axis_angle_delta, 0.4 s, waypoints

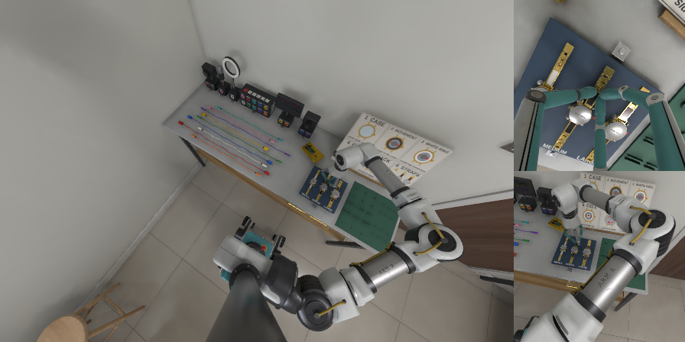R 588 -184 37, 4 -11 -99, 0 -99 11, 4, tips 0 -11 199, 5 5 198, -5 5 197. Base. Camera 136 20 952, 31 18 -93, 49 -87 -1

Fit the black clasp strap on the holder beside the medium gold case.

position: -0.1 -0.1 -0.5; rotation: 0.51 -0.17 -0.84 5.9; gripper: 0.0; thumb: 0.0 0.8 -0.2; index: -0.6 -0.5 -0.3; middle: 0.6 -0.5 -0.3
base: 0.0 0.0 0.0
